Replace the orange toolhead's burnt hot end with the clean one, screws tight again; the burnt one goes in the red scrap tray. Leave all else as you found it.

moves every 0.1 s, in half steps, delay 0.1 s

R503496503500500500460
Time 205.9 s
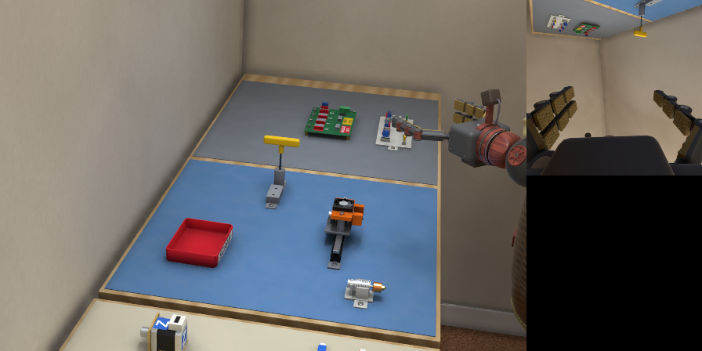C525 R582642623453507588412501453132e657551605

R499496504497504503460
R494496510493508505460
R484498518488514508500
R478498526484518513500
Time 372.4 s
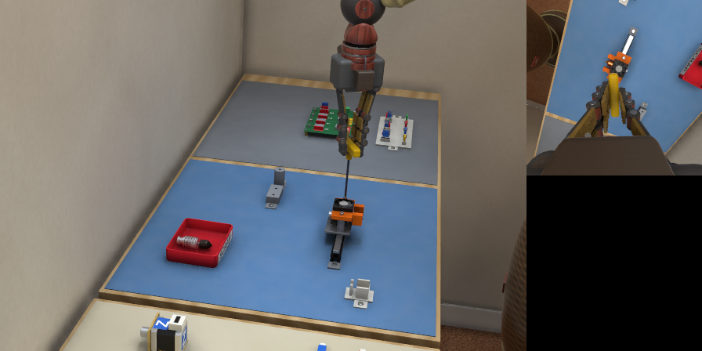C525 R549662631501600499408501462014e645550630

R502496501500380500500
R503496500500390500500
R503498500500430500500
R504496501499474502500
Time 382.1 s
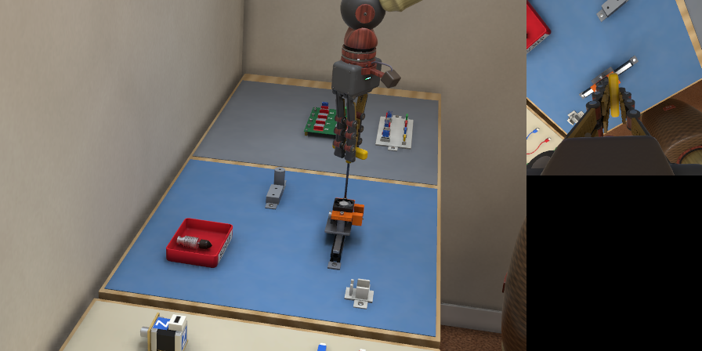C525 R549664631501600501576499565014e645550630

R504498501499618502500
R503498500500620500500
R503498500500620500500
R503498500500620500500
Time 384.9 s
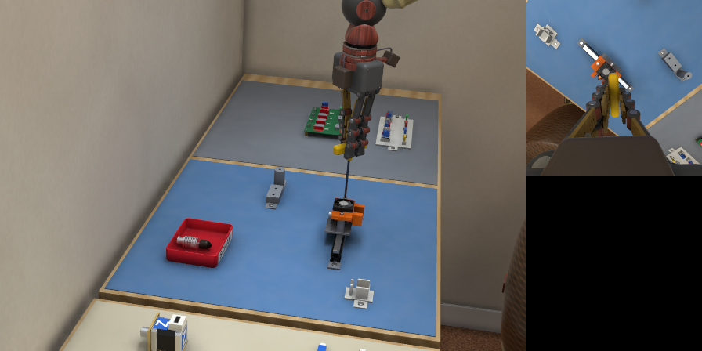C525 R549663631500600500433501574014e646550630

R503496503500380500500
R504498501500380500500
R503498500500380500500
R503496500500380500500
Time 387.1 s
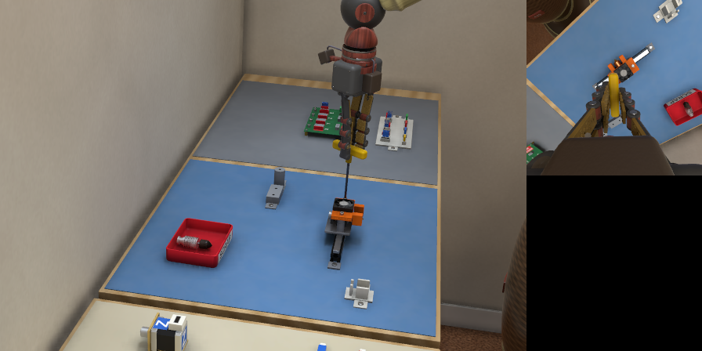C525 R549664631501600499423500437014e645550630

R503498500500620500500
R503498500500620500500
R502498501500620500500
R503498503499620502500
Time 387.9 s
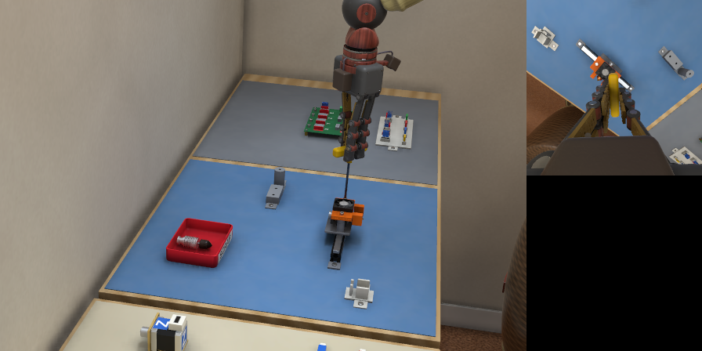C525 R549664631500600500454500589014e645550630

R503498500500620500500
R504498501499620502500
R503498503499620502500
R502498501497620500500
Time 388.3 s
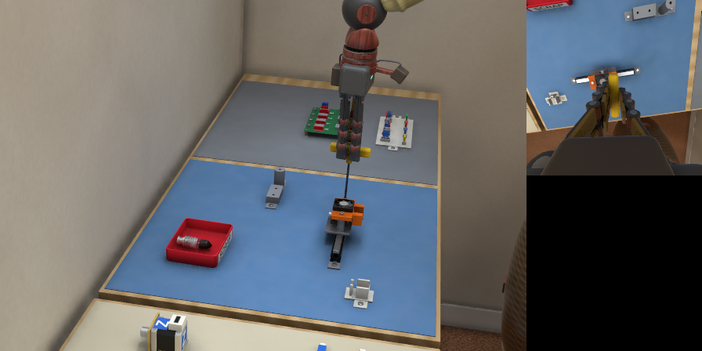C525 R549664631500600501540499592014e645550630

R502498501498620499500
R503498500500618500500
R503498500502618501500
R504498501499620502500
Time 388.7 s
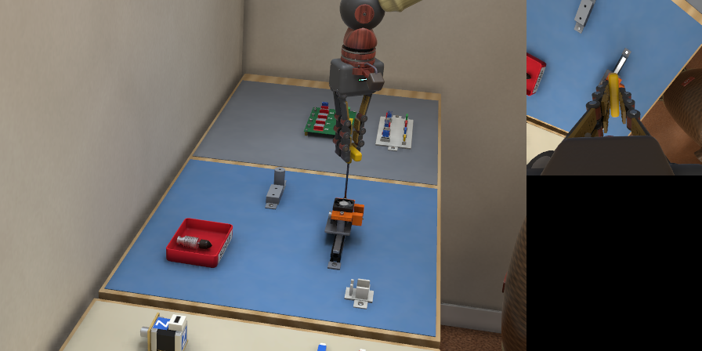C525 R549664631501600501596499527014e644550630

R504498501499620502500
R503498500499620502500
R503498500500612500500
R502498501500570500500
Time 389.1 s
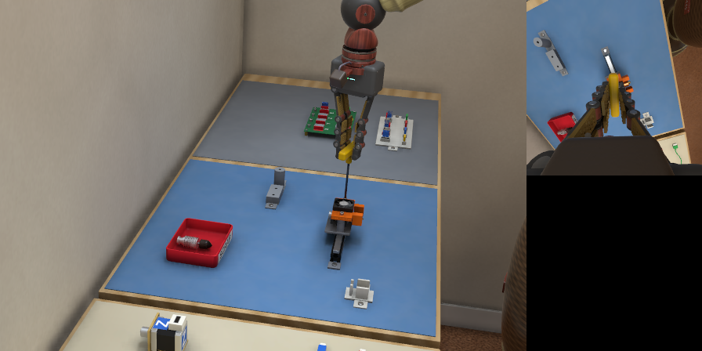C525 R549664631501600501582500443014e645550630

R502498501500526500500
hold
hold
R504492501
R504488501499492502500
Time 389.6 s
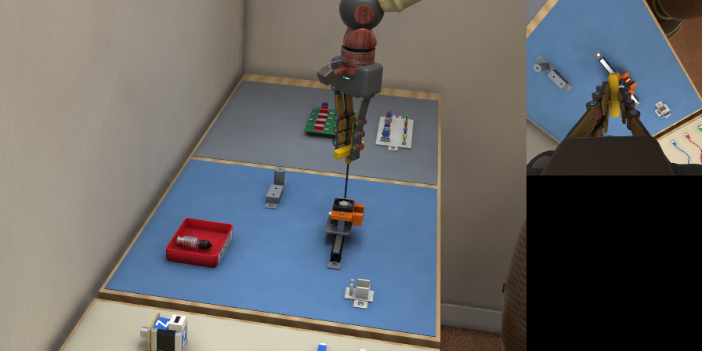C525 R549664631502600501568499427014e644551630

R503486500499450502500
R503490500500406500500
R502494501500386500500
R502496501500382500500
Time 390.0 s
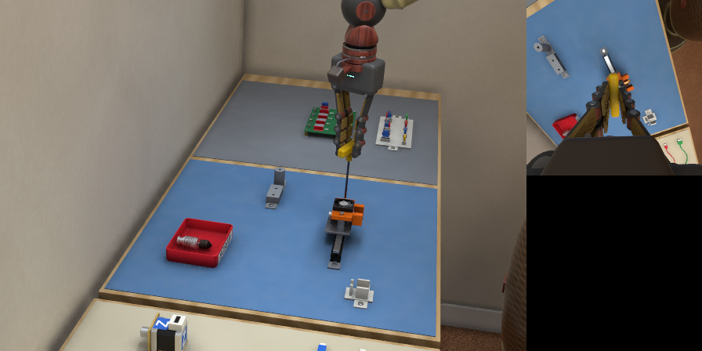C525 R549663631501600500589500455014e645550630

R503496503500380500500
R504496501500380500500
R504496501500380500500
R503496500500380500500
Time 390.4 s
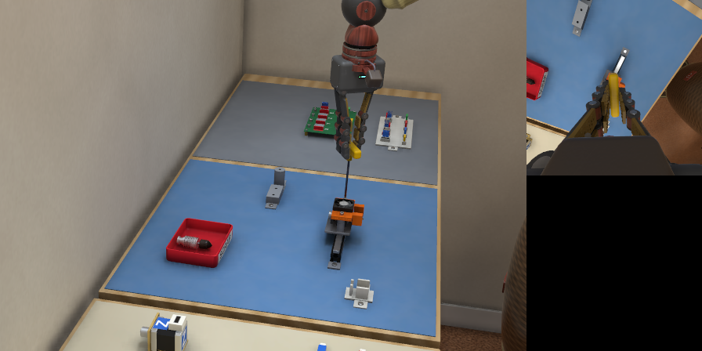C525 R549663631500600500591500541014e646550630

R502496501500382500500
R502496501500382500500
R503496503500380500500
R504496501500380500500
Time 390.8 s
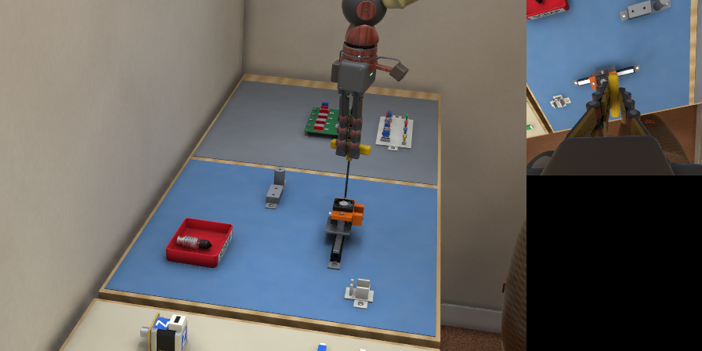C525 R549663631500600500526500596014e646550630

R503496500500380500500
R503498500500380500500
R502498501500380500500
R503496503500380500500
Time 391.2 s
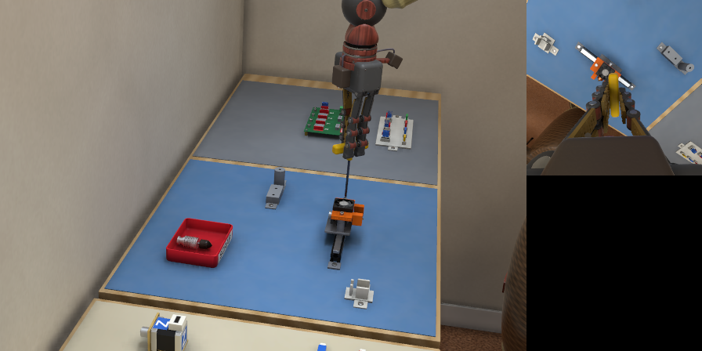C525 R549663631500600499441501581014e645550630

R503496503500382500500
R504496501500382500500
R503496500500380500500
R503496500500380500500
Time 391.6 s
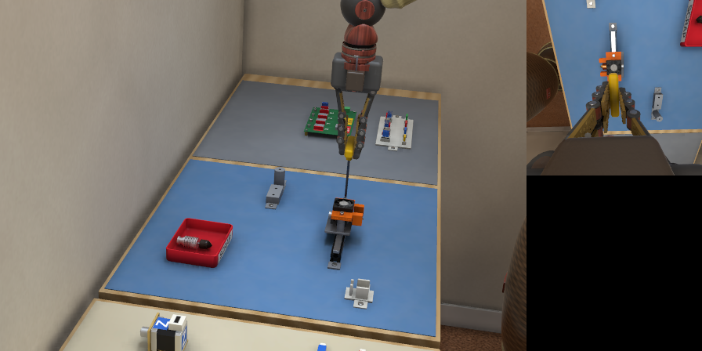C525 R549663631501600499400501506014e645550630

R503498500499380502500
R502498501499380502500
R503496503500380500500
R504496501500388500500
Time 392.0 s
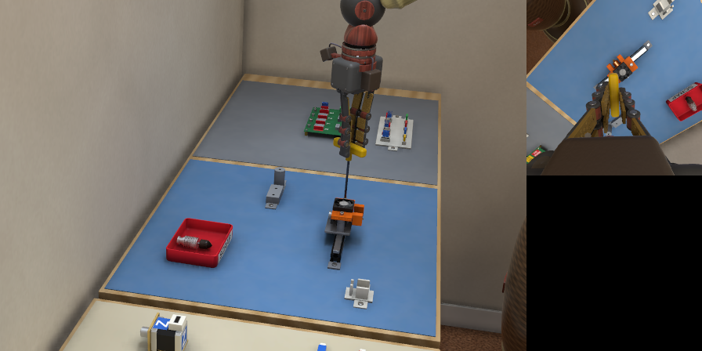C525 R549663631501600499433500426014e645550630

R503496500500430500500
hold
R502496501500496500500
hold
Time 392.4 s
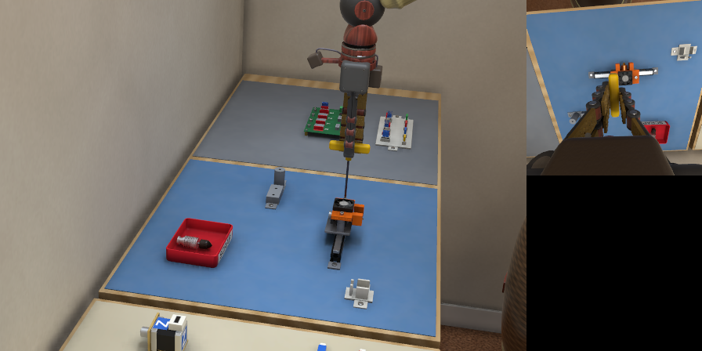C525 R549663631501600500480500402014e645550630

hold
hold
R504498501
R504502501
R504504501
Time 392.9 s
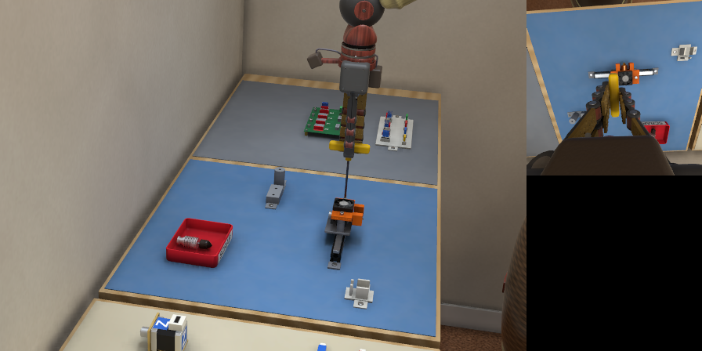C525 R549663631502600500480500402014e645550630

R502506501500508500500
R502504501500546500500
R504500501500588500500
R504498501499610502500
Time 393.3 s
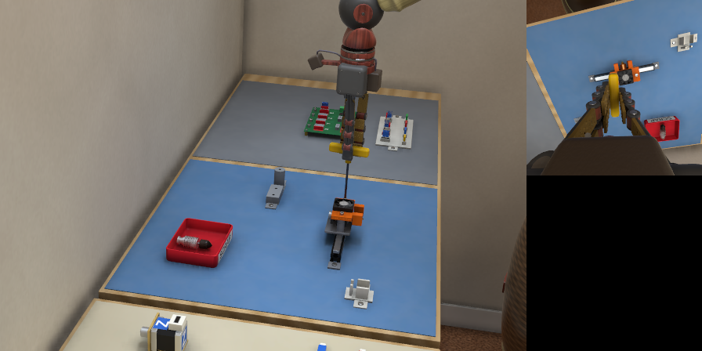C525 R549664631502600500458501409014e644551630

R504498501499614502500
R503498500500612500500
R503498500500612500500
R503498500500614500500
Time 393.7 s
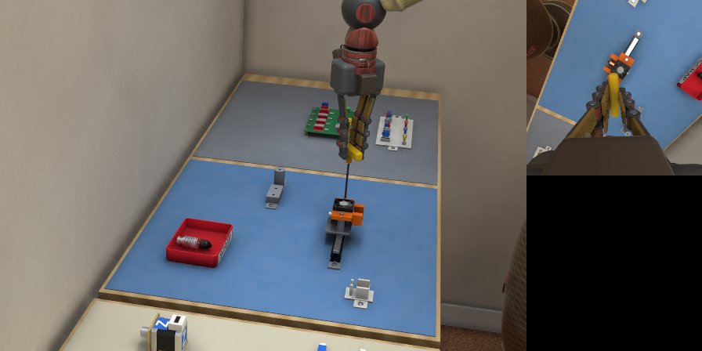C525 R550664631500600499408500461014e645550630

R503498503498614499500
R503498503498614499500
R504498501500614500500
R503498500500612500500
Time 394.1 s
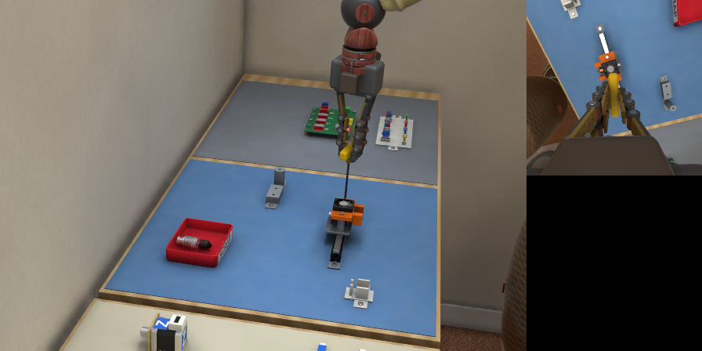C525 R549664631500600499415501552014e645550631

R503498500500612500500
R503498500500614500500
R504498501500614500500
R504498501499614502500
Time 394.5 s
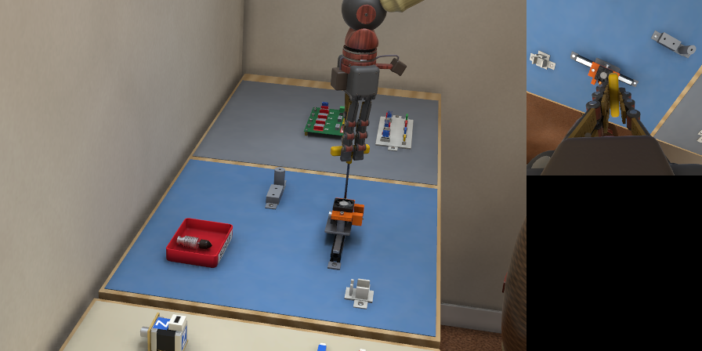C525 R549664631500600501482499598014e645550630

R503498503499614502500
R502498501498612499500
R502498501498612499500
R503498500500614500500
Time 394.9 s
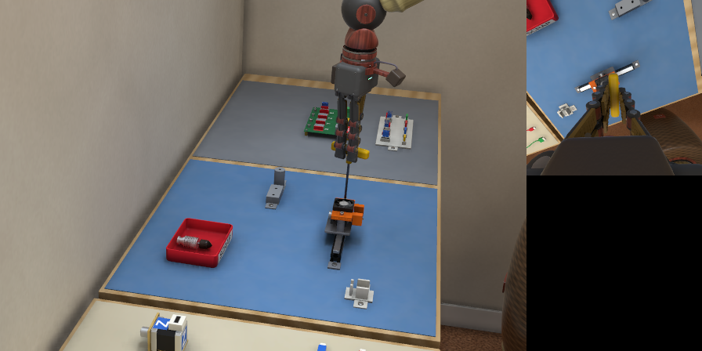C525 R549664631501600500561499579014e645550630

R504498501500614503500
R504498501499614502500
R503498500499614502500
R503498500500612500500
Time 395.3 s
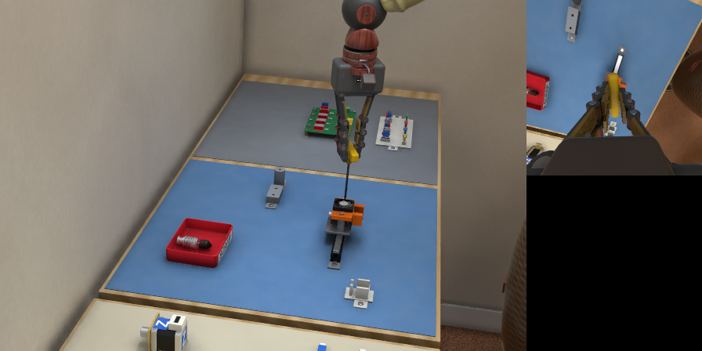C525 R549664631500600500600500506014e645550630

R503498500500612500500
R503498503499614502500
R503498503499614502500
R502498501500614500500
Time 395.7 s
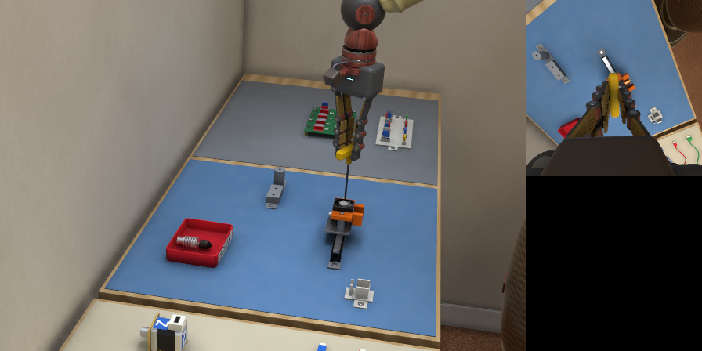C525 R549664631501600500572500430014e645550630

R503498500500606500500
R503498500500568500500
hold
R502498501500506500500
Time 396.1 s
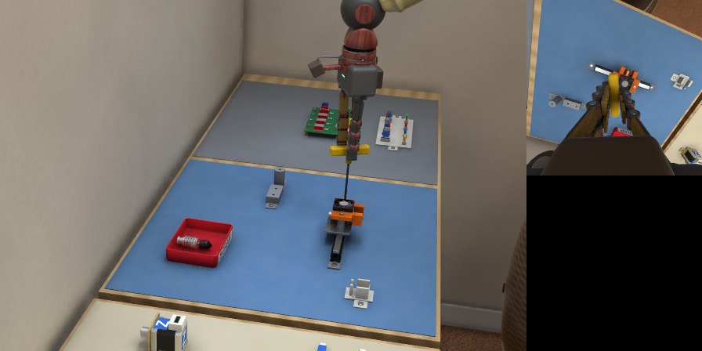C525 R549664631501600500520500402014e645550630

hold
hold
R503498500500496500500
R503498500500488500500
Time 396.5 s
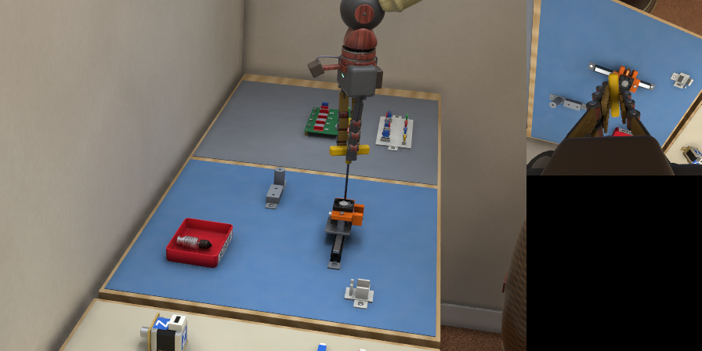C525 R549664631501600500520500402014e644550630

R503498500500490500500
hold
hold
R503478503
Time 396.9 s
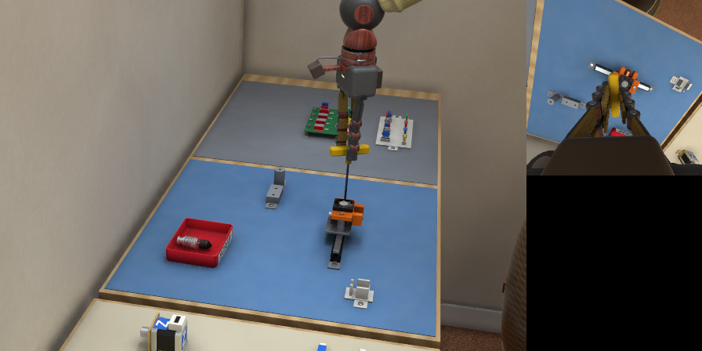C525 R549664631501600501525500403014e644551630

R498462509499492502500
R485466529500458500500
R468484552500420500500
R453500570498400499500
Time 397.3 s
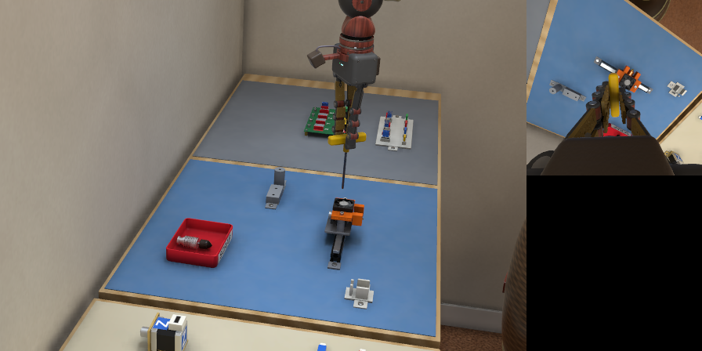C525 R547659635501600500545500411014e645550631

R448506579500396500500
R448508582502396501500
R449504580502396501500
R449504580502396501500
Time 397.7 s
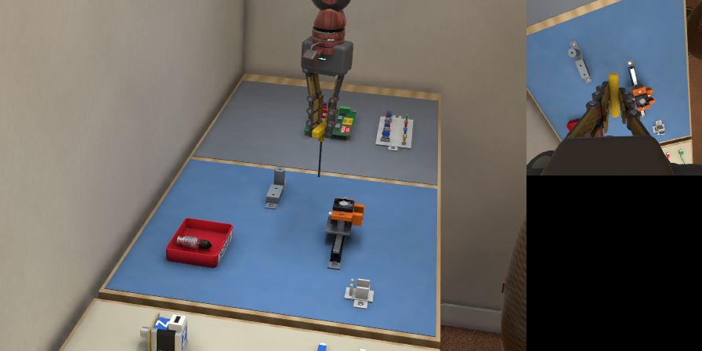C525 R535661652502600500594498467014e634554637

R448506582500396503500
R448508582500396503500
R451508579502396501500
R458512567502396501500
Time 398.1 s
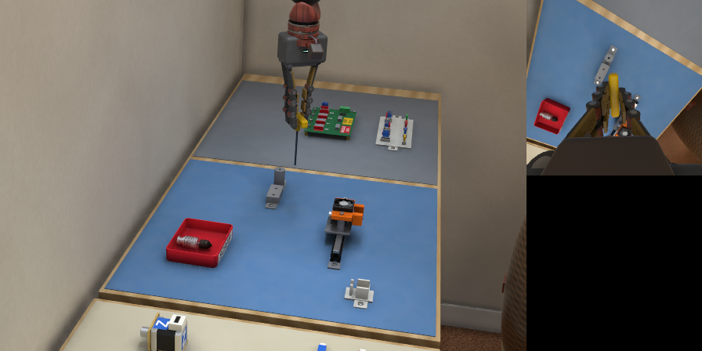C525 R523663669501600500591499542014e622561644

R468516552502396501500
R482524530502396501500
R495526512502404501500
R503516503500440500500
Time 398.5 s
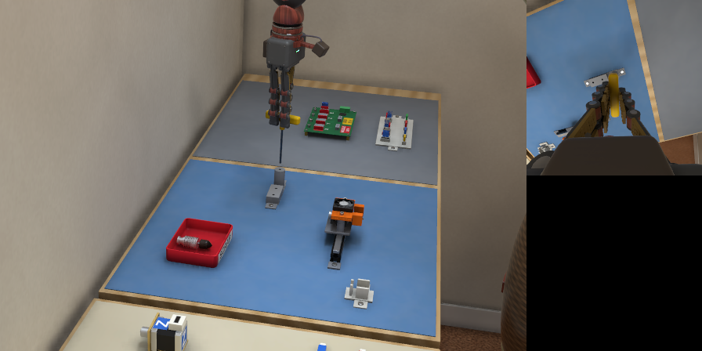C525 R517668678501600500536500593014e614568650

R504504501499478502500
R502498501499496502500
hold
hold
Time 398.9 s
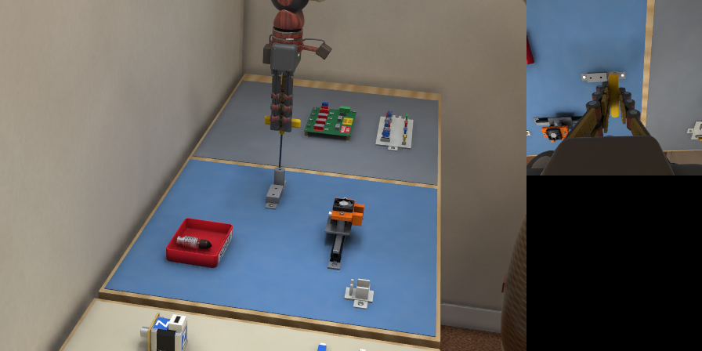C525 R517670679500600500519500598014e614568651

hold
hold
R504500501
R506504502
R506508502
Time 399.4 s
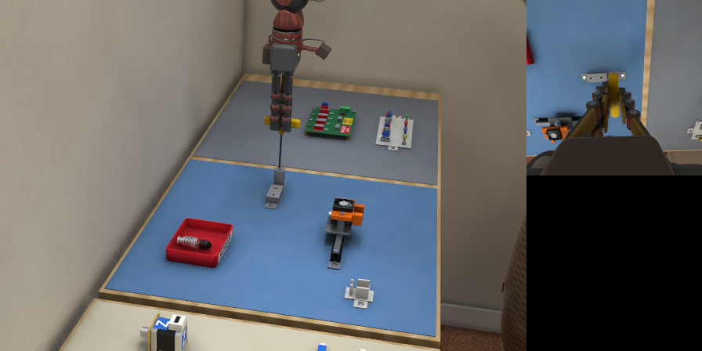C525 R517670678500600500519500598014e614568651

R503506503
R502502501
hold
hold
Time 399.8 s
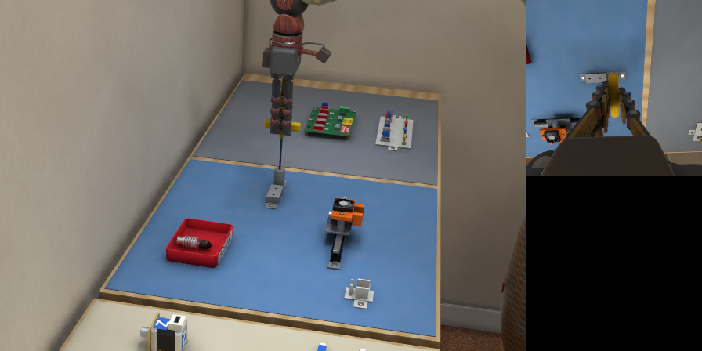C525 R517672679500600500519500598014e613569651

R504512501
R504528501
R503534500
R503528500
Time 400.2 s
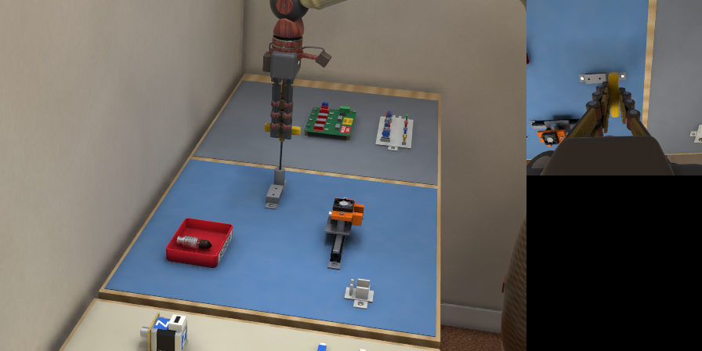C525 R517676679500600500519500598014e613570651

R504522501
R504516501502500501500
hold
R503498500
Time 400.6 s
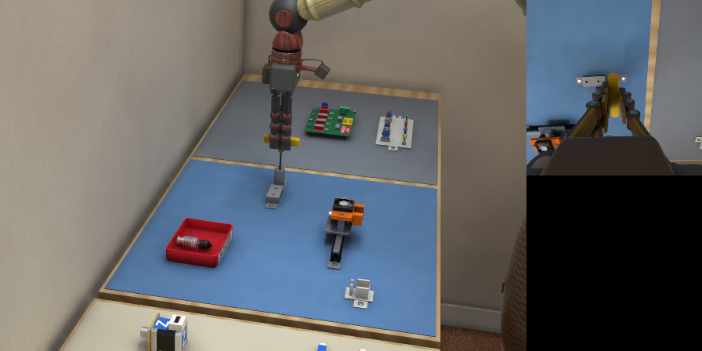C525 R517682679500600500519500598014e611572651

hold
hold
R502496501500500500529
hold
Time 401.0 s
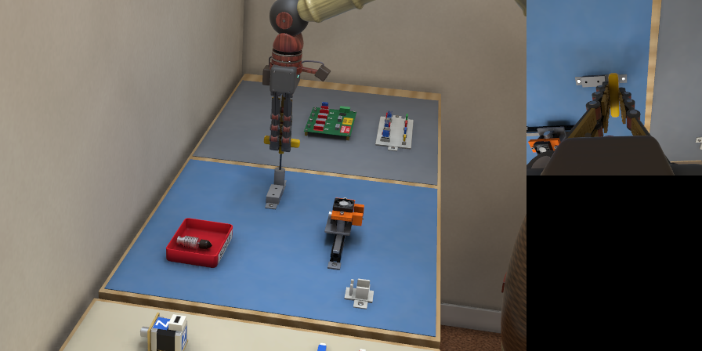C525 R517682679500600500519500598014e611572651

hold
hold
hold
hold
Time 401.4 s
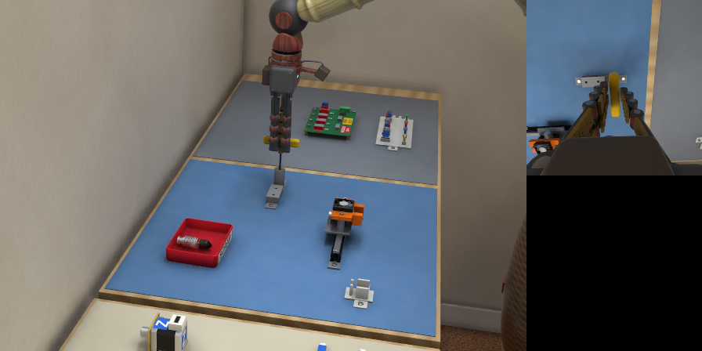C525 R517682679500600500519500598026e611572651

hold
hold
hold
hold
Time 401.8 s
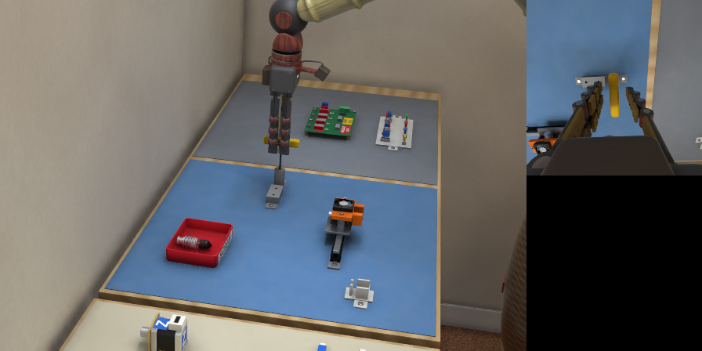C525 R517682679500600500519500598044e611572651

R504474501
R506452500499500502540
R517432496502502507540
R533432492502502513540
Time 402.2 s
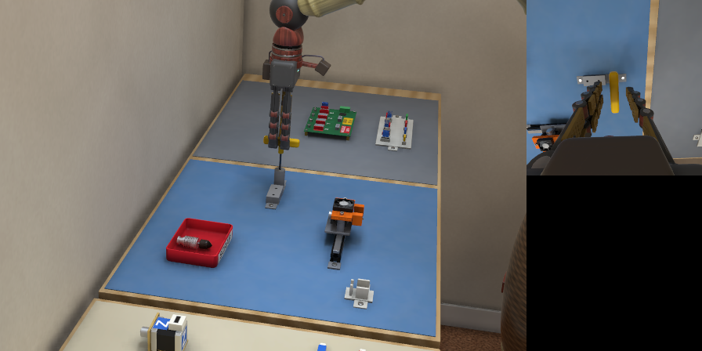C525 R517677679500600500519500598044e613570651

R554446486505504522540
R571466482508506531540
R579478478508506533540
R578478477508506533533
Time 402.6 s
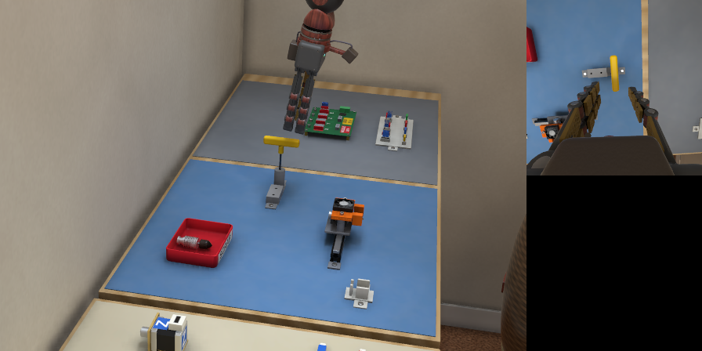C525 R527667676484599504522499598057e632557645

R572480480507506532500
R565480482506506529500
R553484488505504522500e573480476
R538488490504502514500
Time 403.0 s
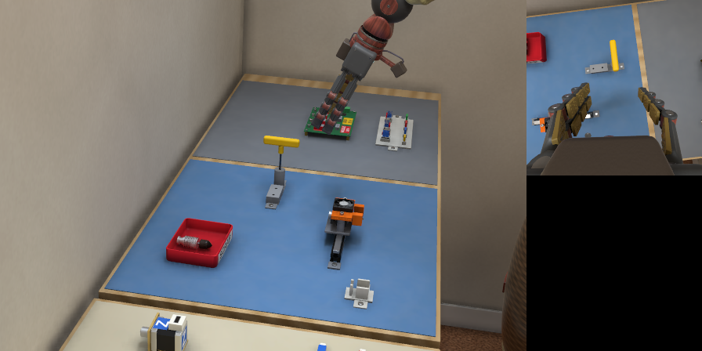C525 R543663671461591512527499596090e658548637

R518494497500502506500
hold
hold
hold
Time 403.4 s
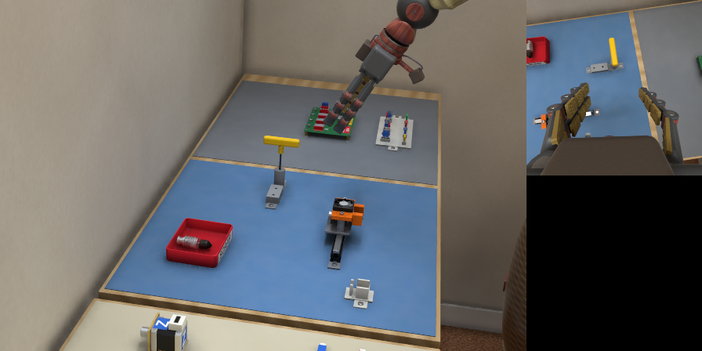C525 R547662670455588513528500596090e665547635

hold
hold
R503496500
R503496500
